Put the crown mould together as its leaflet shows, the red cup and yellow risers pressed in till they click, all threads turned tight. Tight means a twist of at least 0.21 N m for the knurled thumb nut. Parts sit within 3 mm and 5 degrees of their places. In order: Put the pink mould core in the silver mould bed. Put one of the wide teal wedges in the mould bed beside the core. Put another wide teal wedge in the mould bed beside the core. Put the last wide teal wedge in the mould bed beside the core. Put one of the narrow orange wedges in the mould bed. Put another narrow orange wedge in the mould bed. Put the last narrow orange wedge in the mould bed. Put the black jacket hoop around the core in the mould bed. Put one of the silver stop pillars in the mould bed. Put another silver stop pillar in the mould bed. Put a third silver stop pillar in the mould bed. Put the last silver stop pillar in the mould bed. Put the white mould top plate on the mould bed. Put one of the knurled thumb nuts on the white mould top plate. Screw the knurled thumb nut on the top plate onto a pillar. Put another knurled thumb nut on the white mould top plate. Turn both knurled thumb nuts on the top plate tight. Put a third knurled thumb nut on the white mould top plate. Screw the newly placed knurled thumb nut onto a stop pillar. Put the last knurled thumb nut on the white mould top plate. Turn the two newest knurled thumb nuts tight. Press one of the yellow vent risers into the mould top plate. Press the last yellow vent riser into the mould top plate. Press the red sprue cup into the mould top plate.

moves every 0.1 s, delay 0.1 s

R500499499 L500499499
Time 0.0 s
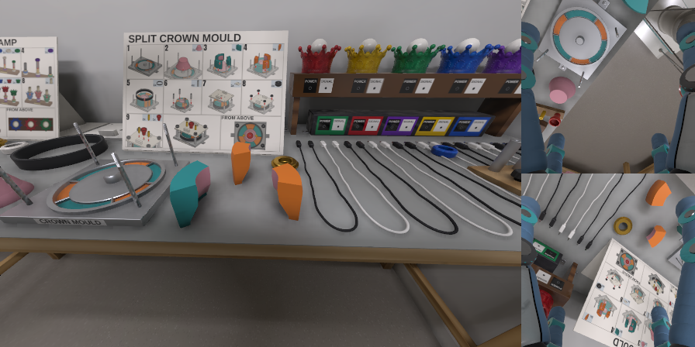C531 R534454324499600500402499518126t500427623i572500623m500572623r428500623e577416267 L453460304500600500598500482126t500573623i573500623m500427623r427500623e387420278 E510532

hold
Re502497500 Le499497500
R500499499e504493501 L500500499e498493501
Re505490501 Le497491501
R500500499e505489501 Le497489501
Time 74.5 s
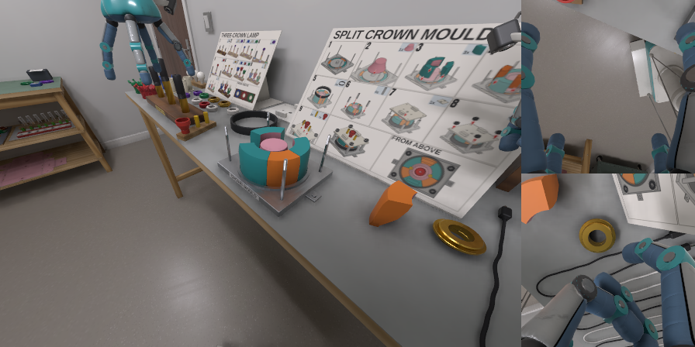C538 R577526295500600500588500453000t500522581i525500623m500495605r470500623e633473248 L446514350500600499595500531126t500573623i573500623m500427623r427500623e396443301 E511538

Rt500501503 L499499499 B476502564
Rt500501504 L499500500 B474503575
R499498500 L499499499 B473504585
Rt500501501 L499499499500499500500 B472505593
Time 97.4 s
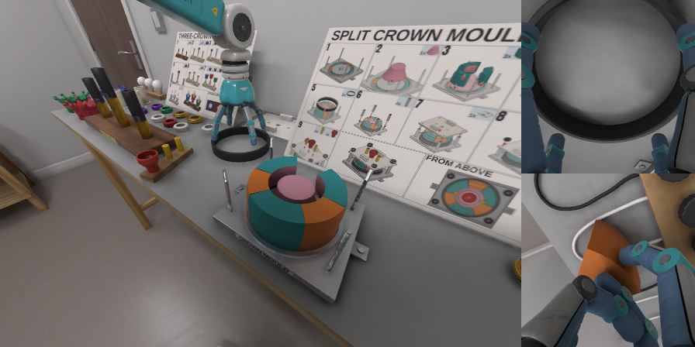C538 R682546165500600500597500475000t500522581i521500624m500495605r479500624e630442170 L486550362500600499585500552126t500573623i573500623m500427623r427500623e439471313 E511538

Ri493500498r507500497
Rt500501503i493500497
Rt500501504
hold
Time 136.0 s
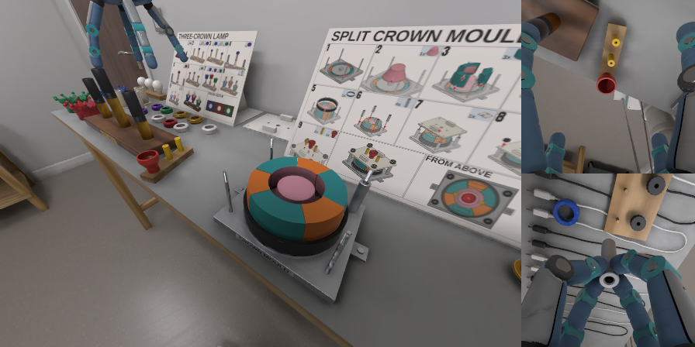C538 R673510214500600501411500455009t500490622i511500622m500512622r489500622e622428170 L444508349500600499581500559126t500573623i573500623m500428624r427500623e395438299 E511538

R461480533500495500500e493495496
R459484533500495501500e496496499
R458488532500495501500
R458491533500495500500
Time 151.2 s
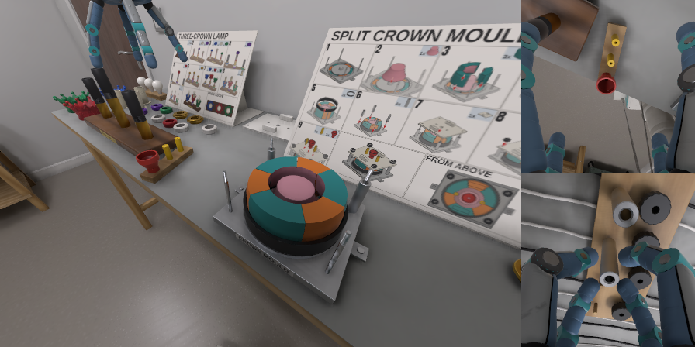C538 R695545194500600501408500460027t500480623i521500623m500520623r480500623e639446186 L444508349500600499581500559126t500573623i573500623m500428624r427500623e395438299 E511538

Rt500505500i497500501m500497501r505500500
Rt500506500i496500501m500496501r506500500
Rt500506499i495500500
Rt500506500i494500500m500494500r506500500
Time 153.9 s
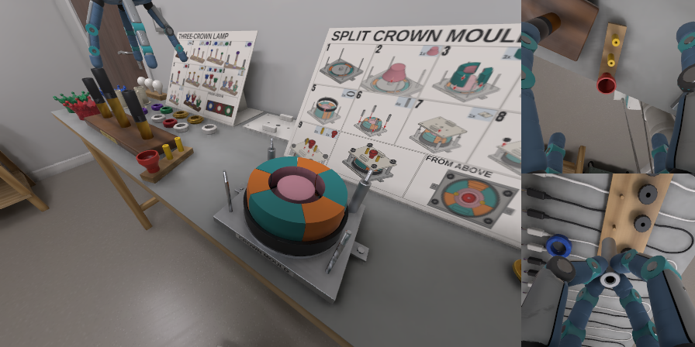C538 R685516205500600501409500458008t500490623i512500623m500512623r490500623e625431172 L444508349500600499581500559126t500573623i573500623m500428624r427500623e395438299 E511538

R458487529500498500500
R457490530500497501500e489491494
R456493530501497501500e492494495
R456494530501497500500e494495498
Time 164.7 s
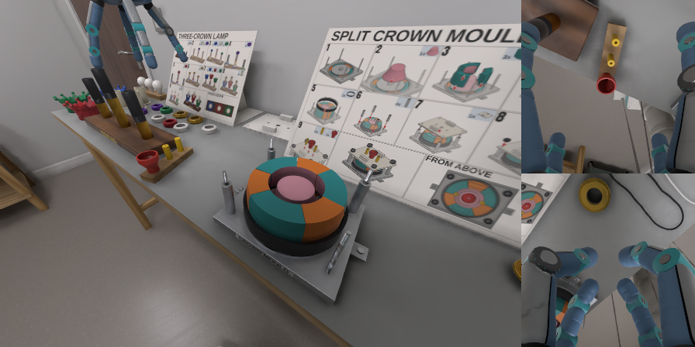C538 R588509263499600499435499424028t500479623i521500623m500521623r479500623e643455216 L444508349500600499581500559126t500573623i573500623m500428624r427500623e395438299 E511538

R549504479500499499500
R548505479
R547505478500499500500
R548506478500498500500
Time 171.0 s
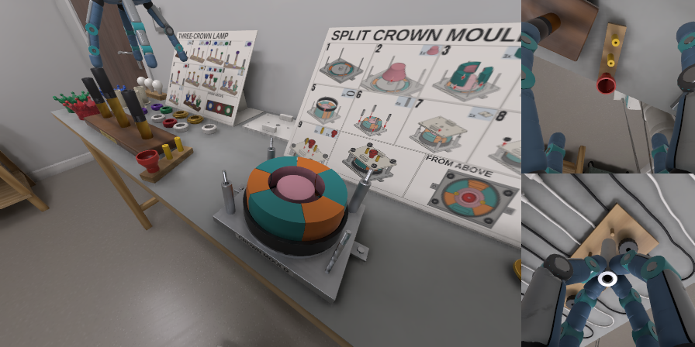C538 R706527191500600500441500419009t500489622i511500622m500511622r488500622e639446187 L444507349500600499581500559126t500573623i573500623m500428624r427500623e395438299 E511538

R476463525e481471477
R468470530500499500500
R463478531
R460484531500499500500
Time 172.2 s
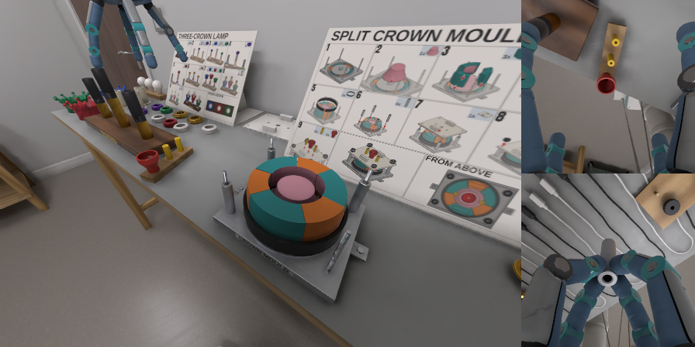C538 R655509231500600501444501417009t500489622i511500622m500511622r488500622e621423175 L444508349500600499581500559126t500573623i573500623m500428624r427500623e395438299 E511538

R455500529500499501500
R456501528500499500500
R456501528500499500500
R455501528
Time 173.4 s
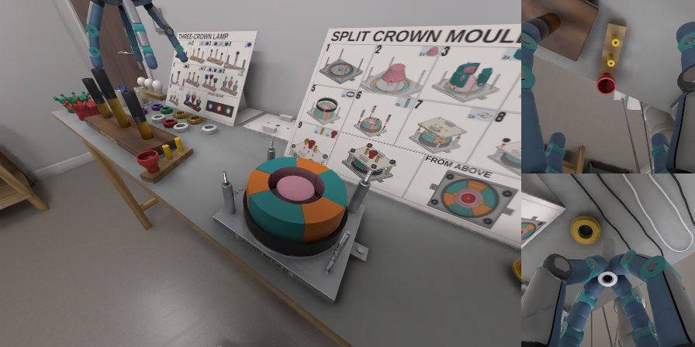C538 R594513267500600500448500415009t500489622i511500622m500511622r488500622e644462214 L444507349500600499581500559126t500573623i573500623m500428624r427500623e395438299 E511538

R451503522500499500500
R451503521501499501500
R450504520501499501500
R449504518e468507557
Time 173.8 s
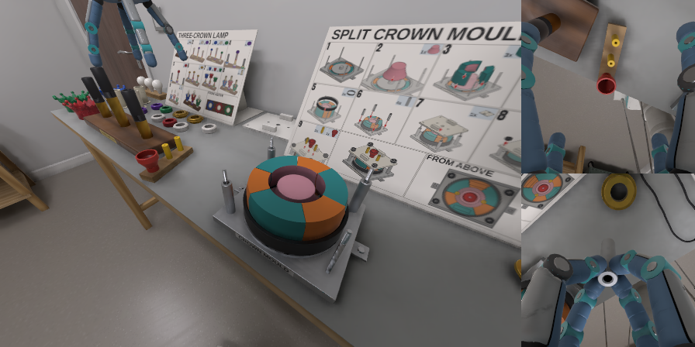C538 R572514276500600500449500414009t500489622i511500622m500511622r488500622e635475243 L444507349500600499581500559126t500573623i573500623m500428624r427500623e395438299 E511538

R449503516500499500500e465498552
R448503513e464493547
R448503510500499501500e461496542
R448503507e457501538
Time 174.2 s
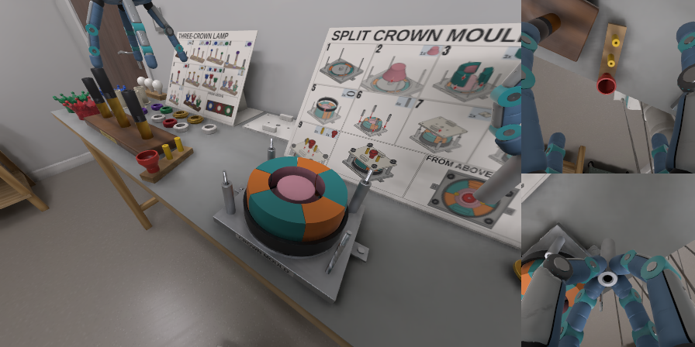C538 R549517283500600499450500413009t500489622i511500622m500511622r488500622e619474265 L444508349500600499581500559126t500573623i573500623m500428624r427500623e395438299 E511538

R448503502500499501500
R449504494
R453504485
R464503481
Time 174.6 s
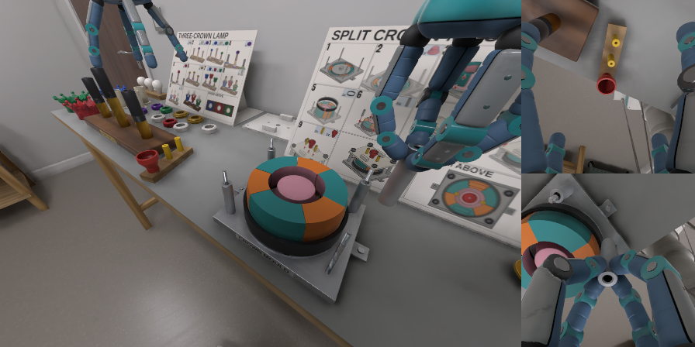C538 R527519280500600499451499413009t500489622i511500622m500511622r488500622e599476278 L444508349500600499581500559126t500573623i573500623m500428624r427500623e395438299 E511538

R478501480
R489500485
R496500493
hold
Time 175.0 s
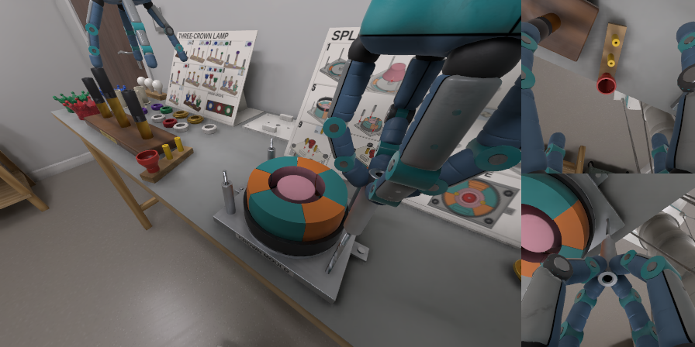C538 R521520275500600499451499413009t500489622i511500622m500511622r488500622e593477280 L444508349500600499581500559126t500573623i573500623m500428624r427500623e395438299 E511538

hold
hold
R500500499501499499500
R499502499501499498500e497492502
R499503500e498488502
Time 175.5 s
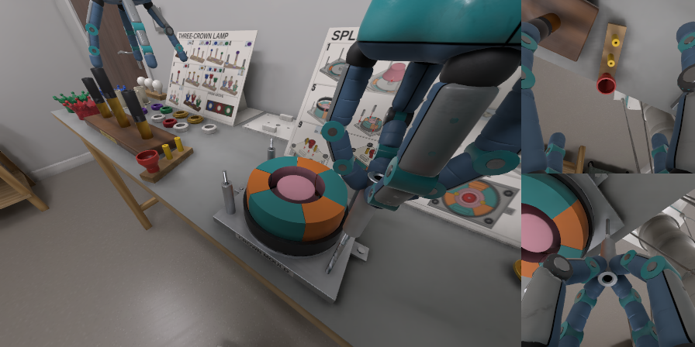C538 R521521275501600500452501412009t500489622i511500622m500511622r488500622e592475281 L444508349500600499581500559126t500573623i573500623m500428624r427500623e395438299 E511538

R500503500t500521485i475500482m500470477r526500482e500493500
R500503499e501497500
R500503499
R500502499
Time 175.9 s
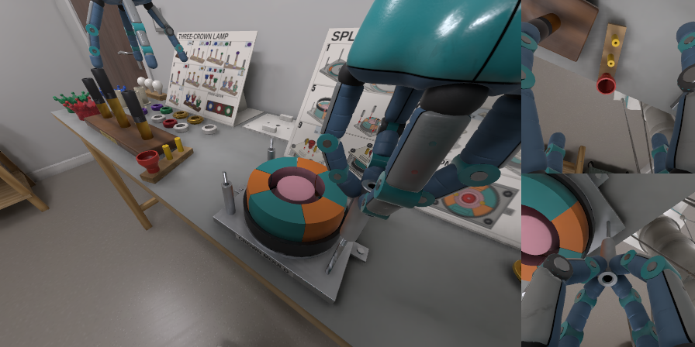C538 R521522275502600500452501412008t500489622i511500622m500511622r488500622e592473281 L444507349500600499581500559126t500573623i573500623m500428624r427500623e395438299 E511538

hold
hold
hold
R500504499
R500511499
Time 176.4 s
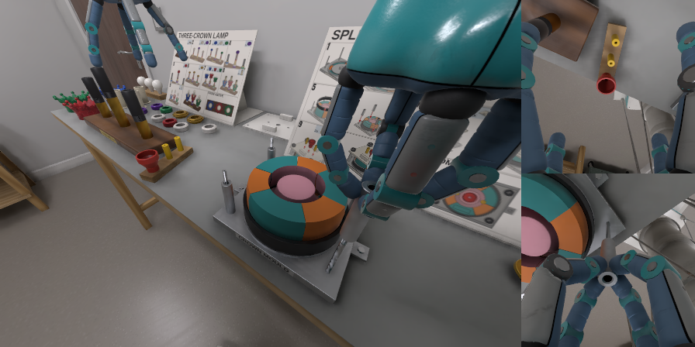C538 R521523275501600500452501412008t500489622i511500622m500511622r488500622e592474281 L444507349500600499581500559126t500573623i573500623m500428624r427500623e395438299 E511538

R500519499
R500524499
R500527499
R500526499
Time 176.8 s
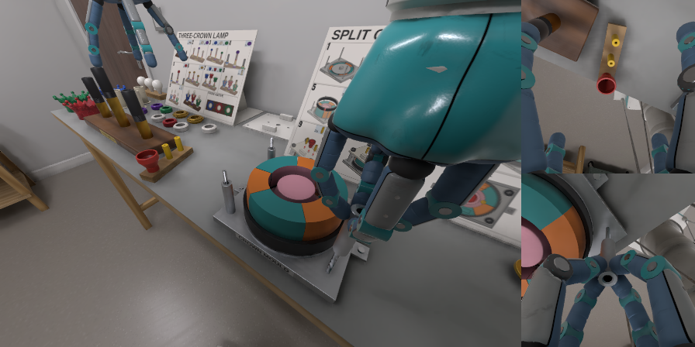C538 R521532275502600500452501412008t500489622i511500622m500511622r488500622e592480280 L444507349500600499581500559126t500573623i573500623m500428624r427500623e395438299 E511538

R500521499
R500516499
R499511499
R499506499
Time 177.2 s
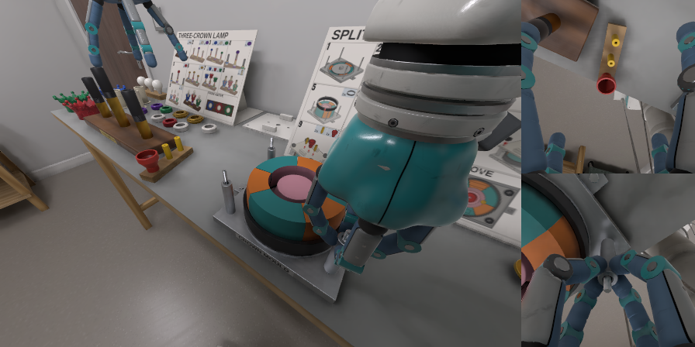C538 R521542275502600500452501412008t500489622i511500622m500511622r488500622e592485279 L444507349500600499581500559126t500573623i573500623m500428624r427500623e395438299 E511538

R500502499
R500501499
hold
hold
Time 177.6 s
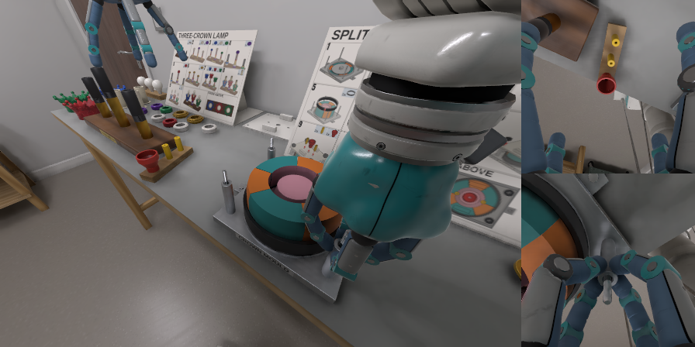C538 R520543275501600500452501412009t500489622i511500622m500511622r488500622e592486279 L444507349500600499581500559126t500573623i573500623m500428624r427500623e395438299 E511538

Rt500511494i486500493m500483490r514500493
Rt500500501i499500500m500499500r501500500
Rt500499500i501500500m500501500r499500500
Rt500498500i502500500m500503500r498500500
Rt500497499i503500499m500503499r497500499
Rt500492500i509500500m500509500r492500500
Rt500490500i511500500m500510500r490500500
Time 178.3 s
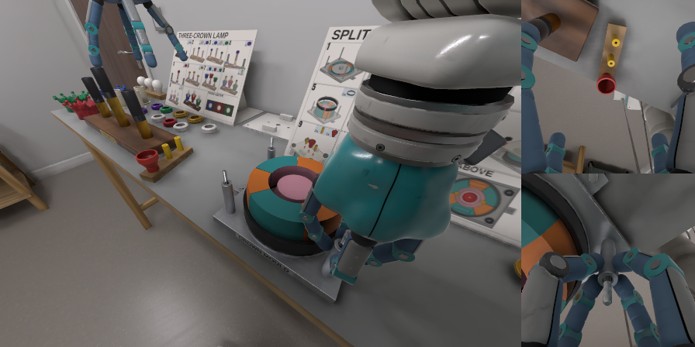C538 R521543275502600500452501412018t500484622i515500622m500516622r484500622e592486279 L444507349500600499581500559126t500573623i573500623m500428624r427500623e395438299 E511538

Rr492500501
Rr495500501
Rm500502501
hold
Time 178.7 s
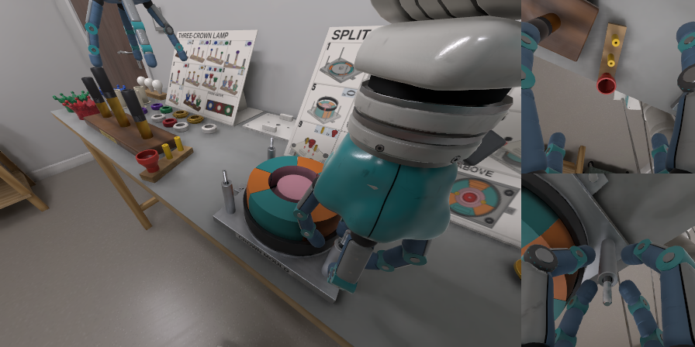C538 R521543275502600500452501412034t500476623i524500623m500524623r476500623e592486279 L444507349500600499581500559126t500573623i573500623m500428624r427500623e395438299 E511538

hold
R500494499
R500485499t500500501
R503474499
R507464499
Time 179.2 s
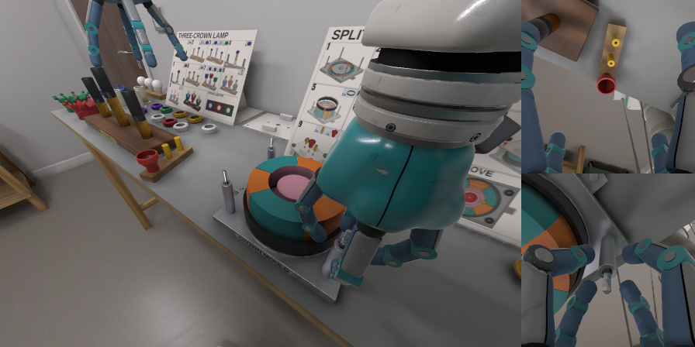C538 R521537275501600500452501412035t500476623i524500623m500524623r476500623e593483279 L444507349500600499581500559126t500573623i573500623m500428624r427500623e395438299 E511538

R517463497
R530468494
R540477493
R547488492
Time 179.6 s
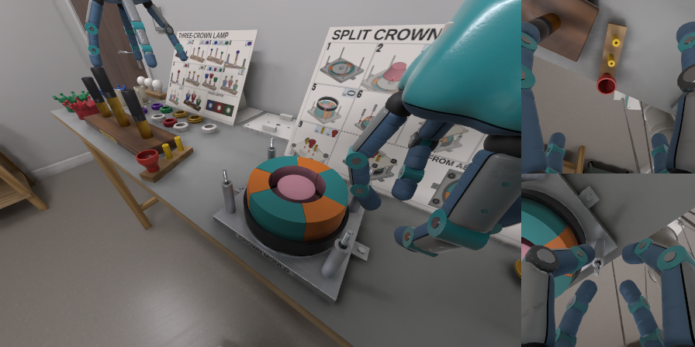C538 R533524273501600500452501412034t500476624i525500623m500524623r476500623e605474275 L444507349501600499581500559126t500573623i573500623m500428624r427500623e395438299 E511538

R549497491500500501500
R549502491
R549504492
R549506492
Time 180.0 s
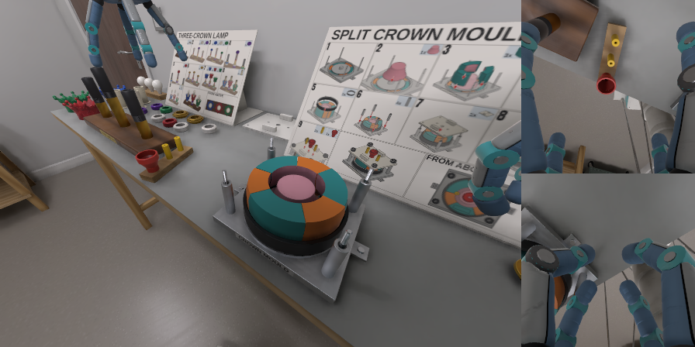C538 R555524270500600501452501412034t500476624i525500623m500524623r476500623e627472257 L444507349501600499581500559126t500573623i573500623m500428624r427500623e395438299 E511538

R547507491499499500500
R545508492
R537508494
R525508495
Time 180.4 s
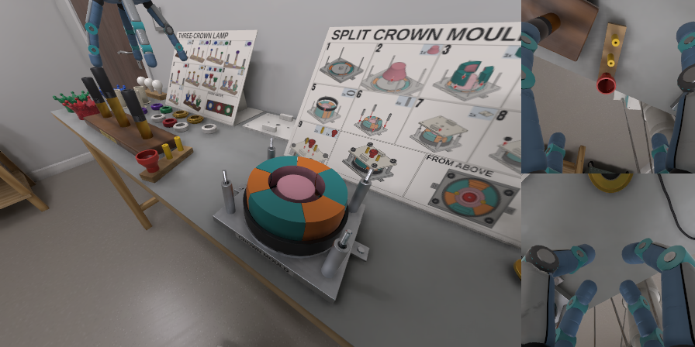C538 R574529267500600500453500412034t500476624i525500623m500524623r476500623e639468235 L444507349500600499581500559126t500573623i573500623m500428624r427500623e395438299 E511538

R514505497
R505502499
hold
hold
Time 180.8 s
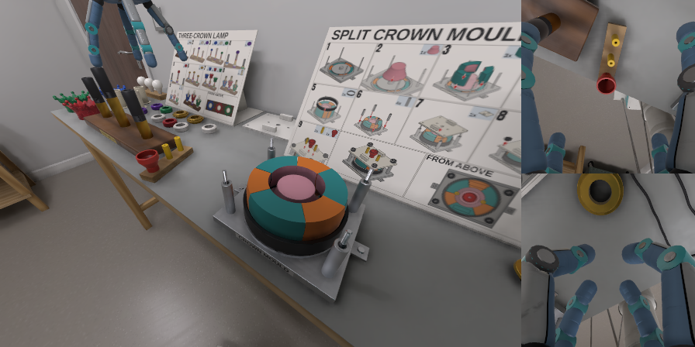C538 R578530266500600500453500412034t500476624i525500623m500524623r476500623e641468231 L444507349500600499581500559126t500573623i573500623m500428624r427500623e395438299 E511538

hold
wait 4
L500488499
L500477499
L500465499
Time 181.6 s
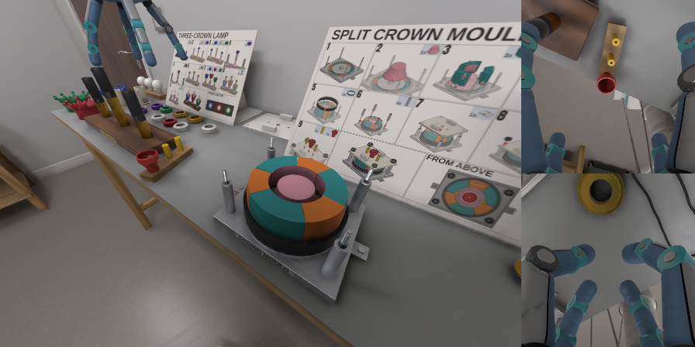C538 R578530266500600500453500412034t500476624i525500623m500524623r476500623e641468231 L444504349501600499581500559126t500573623i573500623m500428624r427500623e395436298 E511538

L499459499
L500464499
L500474499
L500486499
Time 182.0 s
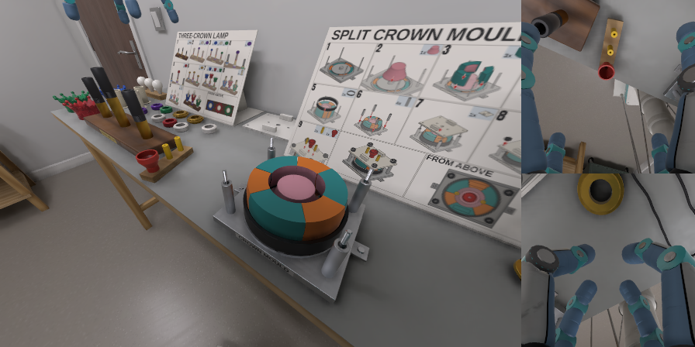C538 R578530266500600500453500412034t500476624i525500623m500524623r476500623e641468231 L444489349501600499581500559126t500573623i573500623m500428624r427500623e395431296 E511538

hold
L500498499
hold
hold
B500500494
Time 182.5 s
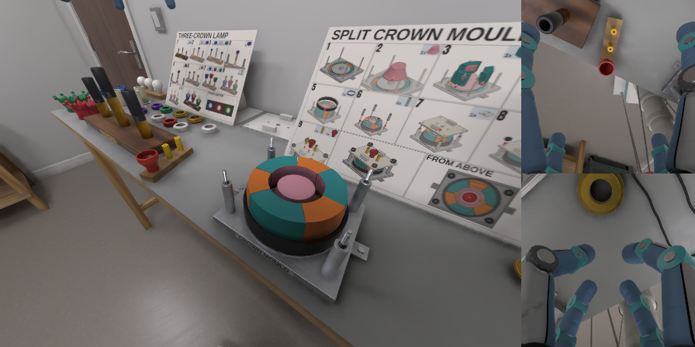C538 R578530266500600500453500412034t500476624i525500623m500524623r476500623e641468231 L444487349500600499581500559126t500573623i573500623m500428624r427500623e396431296 E511538

B500500482
B501500468
L501499498 B501499456
L502499500 B501497447
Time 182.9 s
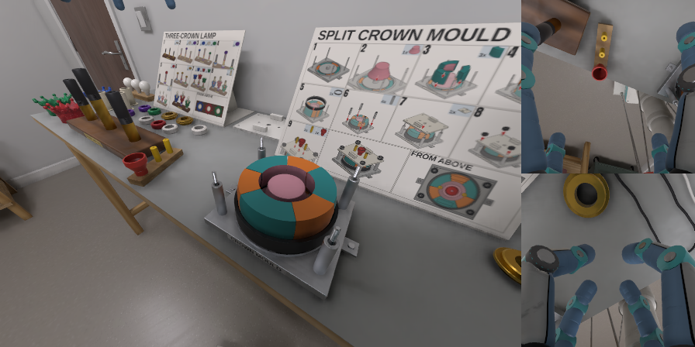C538 R578530266500600500453500412034t500476624i525500623m500524623r476500623e641468231 L444487349501600499581500559126t500573623i573500623m500428624r427500623e396431296 E511538

R500499500 B501496439
Re500504497 B501495433
R501499499e500506498 L501499500 B501492430
Re501506498 Le500498500 B501490428
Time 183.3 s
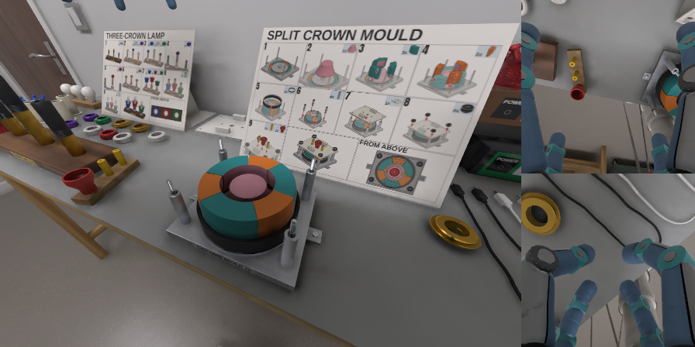C538 R578531266500600500453500412034t500476624i525500623m500524623r476500623e641469231 L445487349501600499581500559126t500573623i573500623m500428624r427500623e396431296 E511538

B501487429
B501485434
B500482440
B499480448
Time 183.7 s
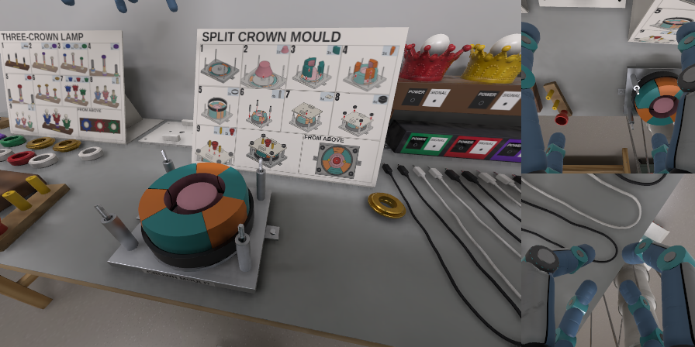C538 R578531266500600500453500412034t500476624i525500623m500524623r476500623e641470230 L445488349500600499581500559126t500573623i573500623m500428624r427500623e396431296 E511538

Re500495501 B499478452
B500476457
L500499500 B500475468
R500499501 B500473481
